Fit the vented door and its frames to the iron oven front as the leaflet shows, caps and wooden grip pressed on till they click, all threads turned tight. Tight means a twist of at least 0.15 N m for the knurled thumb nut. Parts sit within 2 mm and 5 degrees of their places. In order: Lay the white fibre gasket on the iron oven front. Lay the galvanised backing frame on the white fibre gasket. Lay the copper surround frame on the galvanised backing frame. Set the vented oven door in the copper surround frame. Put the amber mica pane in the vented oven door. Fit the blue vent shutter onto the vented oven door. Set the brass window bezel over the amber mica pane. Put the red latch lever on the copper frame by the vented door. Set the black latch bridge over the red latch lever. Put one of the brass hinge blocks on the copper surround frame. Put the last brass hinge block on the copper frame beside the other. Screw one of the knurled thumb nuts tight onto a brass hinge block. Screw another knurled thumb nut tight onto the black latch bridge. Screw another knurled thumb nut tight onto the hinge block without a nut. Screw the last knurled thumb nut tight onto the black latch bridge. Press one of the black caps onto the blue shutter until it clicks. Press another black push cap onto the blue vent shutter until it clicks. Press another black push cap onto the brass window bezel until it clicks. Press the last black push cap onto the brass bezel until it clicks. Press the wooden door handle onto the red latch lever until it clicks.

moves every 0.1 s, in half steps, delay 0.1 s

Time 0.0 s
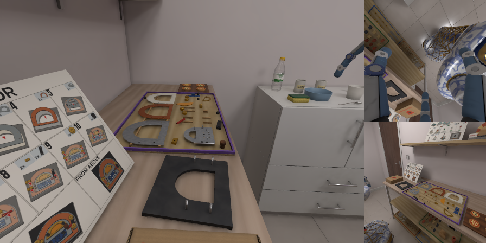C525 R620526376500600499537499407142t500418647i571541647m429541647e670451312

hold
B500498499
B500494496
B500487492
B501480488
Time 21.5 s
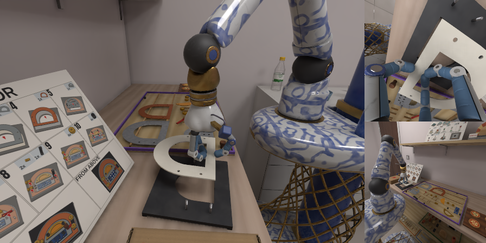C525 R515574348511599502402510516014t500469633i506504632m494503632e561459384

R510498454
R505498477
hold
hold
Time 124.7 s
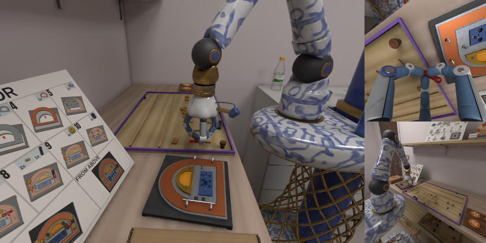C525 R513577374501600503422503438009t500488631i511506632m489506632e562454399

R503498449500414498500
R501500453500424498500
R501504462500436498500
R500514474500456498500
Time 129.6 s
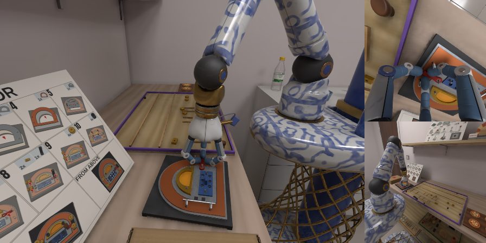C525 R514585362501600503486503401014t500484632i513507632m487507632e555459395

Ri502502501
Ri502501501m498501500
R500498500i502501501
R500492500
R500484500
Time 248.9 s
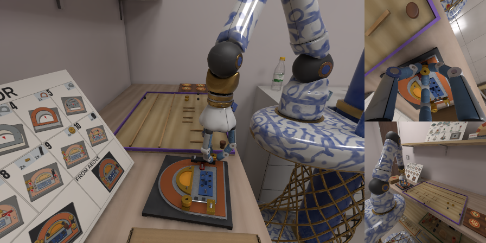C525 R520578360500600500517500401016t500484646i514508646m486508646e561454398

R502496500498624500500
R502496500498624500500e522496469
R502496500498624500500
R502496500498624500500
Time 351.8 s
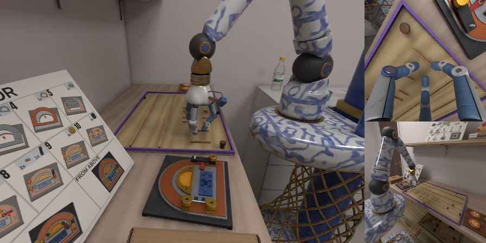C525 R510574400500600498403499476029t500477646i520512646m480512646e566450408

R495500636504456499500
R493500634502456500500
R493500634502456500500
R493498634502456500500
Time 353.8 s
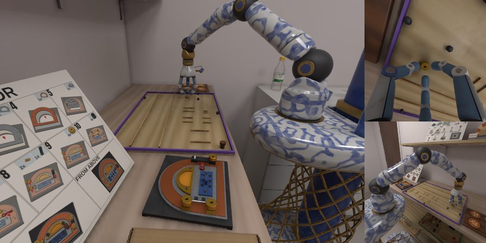C525 R504579514500600498495498400029t500477646i520512646m480512646e558477467

hold
R496514499500498500500
R494526499
R496528499
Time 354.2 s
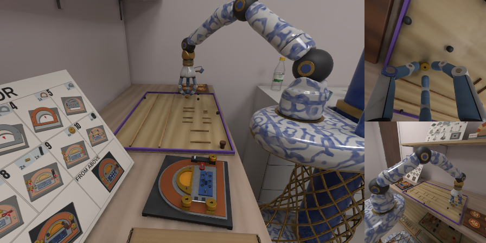C525 R504581514500600498495498400029t500477646i520512646m480512646e558479467

R498520498
hold
R500504500
hold
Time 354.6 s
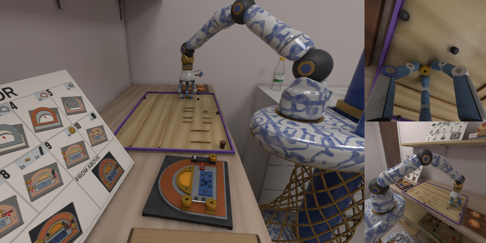C525 R503585514500600498495498400029t500477646i520512646m480512646e557480468

Rt500504500i496498500m503498500
Ri492495500
Ri497498500
Rt500504500i496498500m504498500
Rt500504500i497498500m504498500
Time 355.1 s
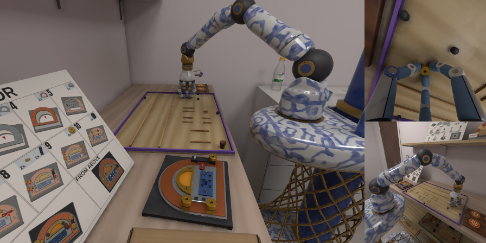C525 R503585514500600498495498400021t500481646i515509646m483510646e557480468

Rt500504500
Rt500501499i499499499m501499499
Rt500504498i495497497m505497497
Rt500506497i492495495m508495495
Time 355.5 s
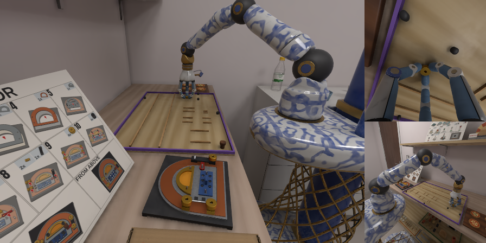C525 R503585514500600498495498400018t500483646i514508646m485509646e557480468

Rm508495496
Rm507496497
Ri493496497
R500494500
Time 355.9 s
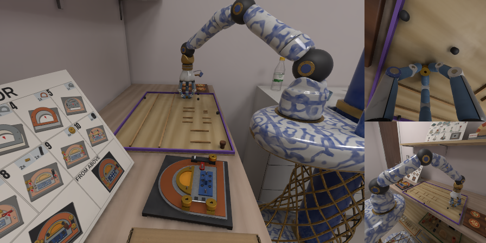C525 R503585514500600498495498400017t500483646i514508646m485509646e557480468

R500484500
R500476500
R500476500
R502482500
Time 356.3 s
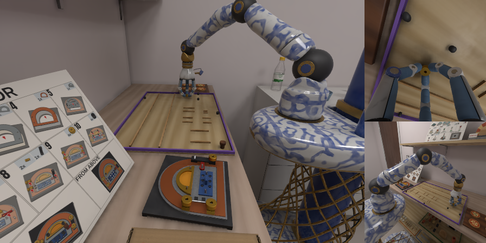C525 R503581514500600498495498400017t500483646i514508646m485509646e558478467

R500490500
R500496500
hold
hold
R501480494500498500500
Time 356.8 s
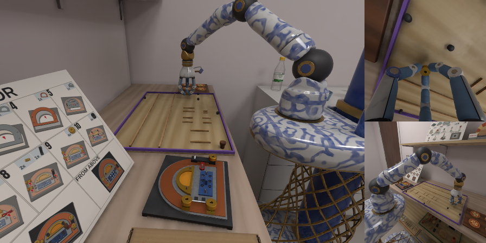C525 R503580514500600498495498400017t500483646i514508646m485509646e558478467

R501462482500494500500
R503462449500480502500
R502476415500466502500
R502488385500454500500
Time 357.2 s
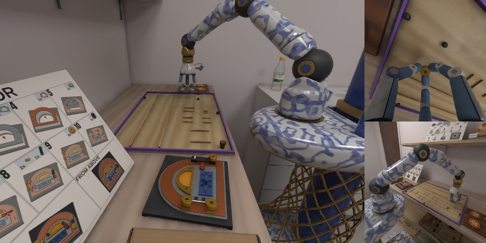C525 R504574507499600498505498400017t500483646i514508646m485509646e561469461

R502496368500446498500e514446439
R503500366500444500500
R503500364500444500500
R503500364500446500500
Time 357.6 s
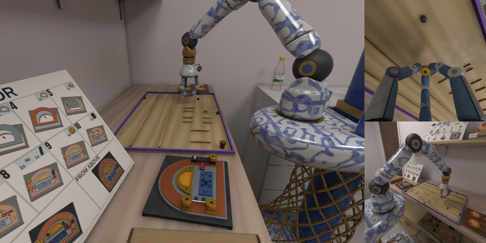C525 R504573480499600499542499409017t500483646i514508646m485509646e564459449

R503500364500446498500
R503502362500444498500
R503500364500446500500
R501500365500446500500
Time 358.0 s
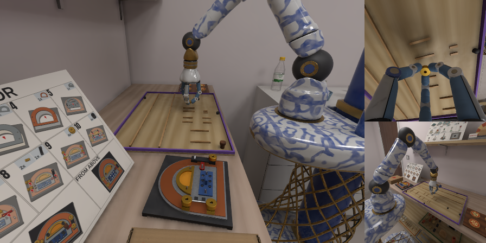C525 R505573452499600500574500432017t500483646i514508646m486509646e566454439

R503500366500446500500
R503502364498444498500
R503500364498444498500
R501500365500446500500
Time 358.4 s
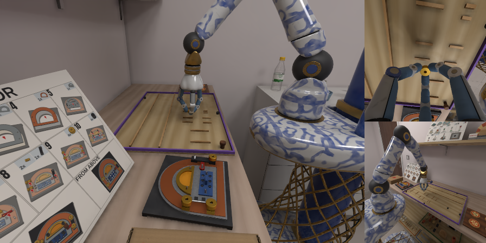C525 R506573423500600499594500466017t500483646i514508646m486509646e565452430

R501500365500446500500
R501498363500446500500
R501498366500446500500
R503500366500446500500e471514452
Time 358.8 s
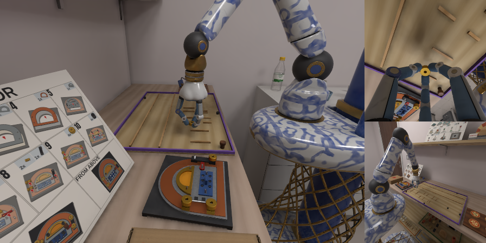C525 R507573395500600500600500504017t500483646i514508646m486509646e560453422

R501500366500446500500
R502500383500454500500
R502502403498462500500
R500508431498472500500
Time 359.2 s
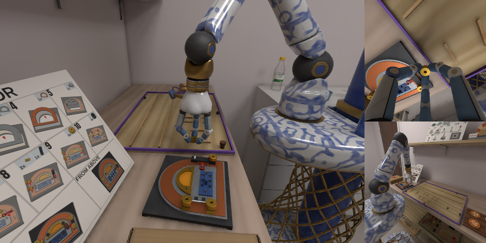C525 R508573370500600501592500539017t500483646i514508646m486509646e553458412

R500514460498484500500
R499512482498492500500
hold
hold
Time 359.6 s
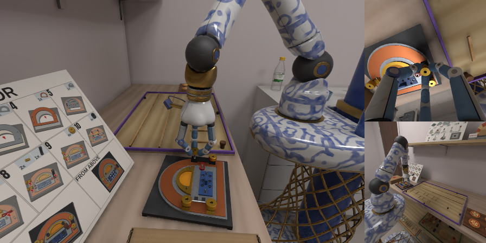C525 R508575362500600500587500550017t500483646i514508646m486509646e551460410

hold
hold
R502502502
R502504502502502500500
R500506500
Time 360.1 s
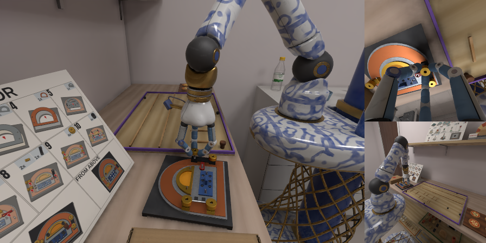C525 R508576362500600500587500549017t500483646i514508646m486509646e551460410

R500508500
R500508500
hold
hold
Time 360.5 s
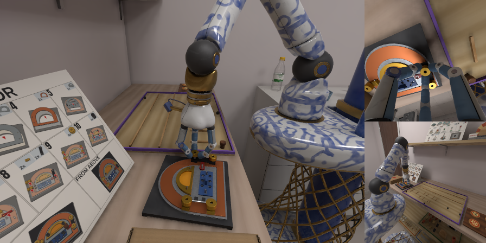C525 R508577362500600500587500549017t500483646i514508646m485509646e550461409

Ri492497496m506496497
hold
R500500500500504500500t500507497i491496496m507495497
R500500500498524500500t500510495i488494494m511493494
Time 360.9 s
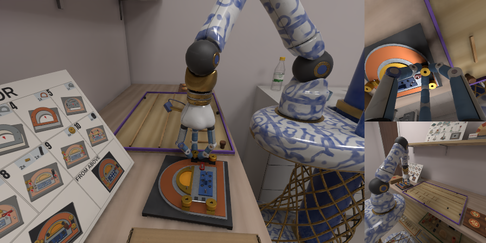C525 R508577362500600501588500548017t500484646i513508646m485508646e550461409

R500500500498550500500m512493494
R500498500498584502500i489493494
R502498500496610503500
R502498500496622501500
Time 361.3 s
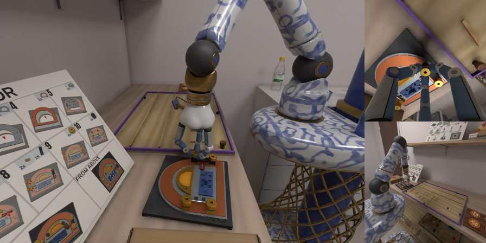C525 R508577362499600500600501496016t500484645i513508646m485508646e552459405

R502500500496624501500
R500500500498622500500
R502500500498624500500e521492463
R502500500496624501500
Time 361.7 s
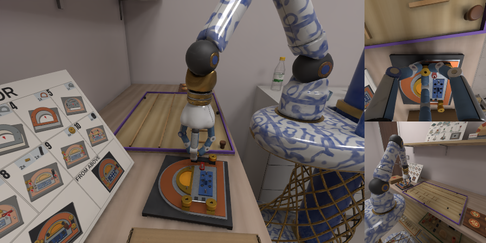C525 R508577362500600500560500420016t500484645i513508646m485508646e556458399

R500500498496624503500m513494494
R500498500498624500500
R502498500498624500500
R502500500498624500500
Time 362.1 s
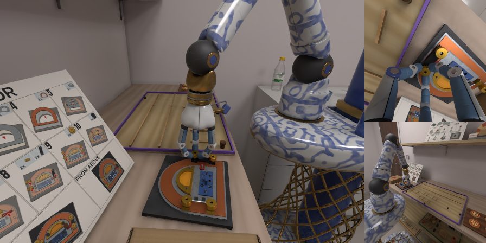C525 R508577362500600500475500403016t500484645i513508646m486509646e560457393

R502500500498624500500
R500500500496624501500
R500500500496622501500
R502500500498622500500
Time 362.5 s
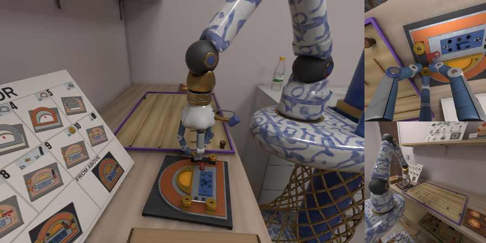C525 R508577362500600500409500459016t500485645i513508646m486509646e562457387

R502498500498624500500e519504465
R502498500498624500500
R502500500498624500500
R502500502498624500500t500508496i487493493m512492493
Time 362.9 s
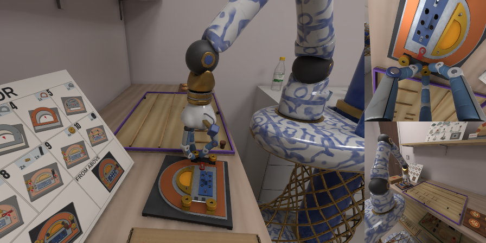C525 R508577362500600500411500545016t500485645i514508646m486509646e566458380

R502500502498624500500
R504500501498622500500
R504502501500622498500
R504502501500624498500
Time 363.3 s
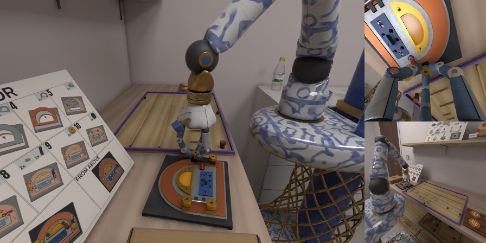C525 R508577362499600500479500598016t500484645i514508646m487509646e569460374

R504502501500624498500e520518459
R506502501500624500500i486495493m510492494
R506502499500620500500t500507497i489496495m508495496
R506502501500600498500t500503499i496499499m503499499
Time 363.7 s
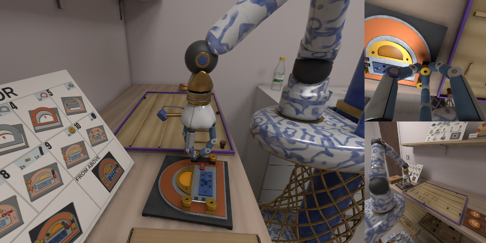C525 R508577362499600500562501579016t500483646i515507646m487508645e573463366

R506502501500572498500t500500499i500501500m500501500
R506502499500540500500t500499500i501501500m499501500
Ri501502500m498502500
Rt500499499i501501499m497502500
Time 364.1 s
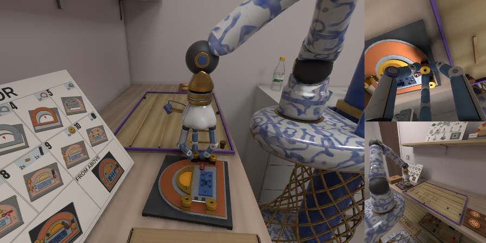C525 R508577362499600500585501553020t500481646i517508647m486509646e575465363

R500500502t500500499
R500500502500496498500
R500500502500478498500
R500500502500452500500
